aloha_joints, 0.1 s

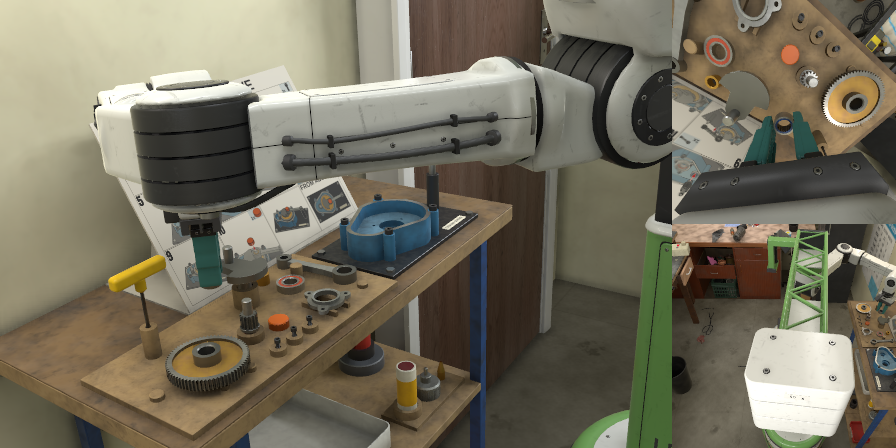R joints 25 92 97 93 -91 -83 -79, 470 -468 951, 0 -1 -100, 63 78 0, 27. Torso joints 405. Base. Camera 983 283 1376, -65 -65 -38, -68 73 -7
[0.441, 1.604, 1.690, 1.630, -1.594, -1.445, -1.385, 0.28, 0.405, 0.000, 0.000, 0.000]

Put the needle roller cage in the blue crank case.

[0.504, 1.645, 1.664, 1.678, -1.637, -1.470, -1.363, 0.01, 0.403, 0.000, 0.000, 0.000]
